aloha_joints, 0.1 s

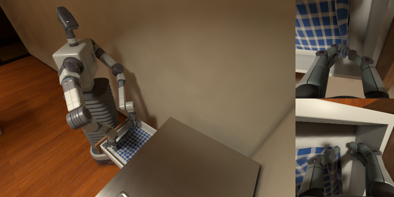R joints 47 65 -124 102 65 -30 -93, 147 -380 650, -29 19 -94, -73 59 34, 22, tips 0 -20 145, 12 19 146, -12 20 147. L joints 51 -14 -120 56 59 -50 44, 363 -187 685, 5 -12 -99, -68 72 -12, 0, tips 0 7 147, 12 -7 148, -12 -6 148. Torso joints 382. Camera 480 -1094 1747, 3 77 -63, 99 -8 -6
[0.890, -0.250, -2.089, 0.980, 1.033, -0.870, 0.774, 0.00, 0.000, 0.007, 0.147, 0.012, -0.007, 0.148, -0.012, -0.006, 0.148, 0.821, 1.130, -2.160, 1.782, 1.137, -0.528, -1.625, 0.18, 0.000, -0.020, 0.145, 0.012, 0.019, 0.146, -0.012, 0.020, 0.147, 0.382]

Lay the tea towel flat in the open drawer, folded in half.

[0.891, -0.249, -2.089, 0.981, 1.033, -0.871, 0.773, 0.00, 0.000, -0.008, 0.140, 0.012, 0.005, 0.143, -0.012, 0.005, 0.143, 0.818, 1.132, -2.161, 1.780, 1.139, -0.527, -1.628, 0.18, 0.000, -0.021, 0.145, 0.012, 0.020, 0.146, -0.012, 0.020, 0.147, 0.382]
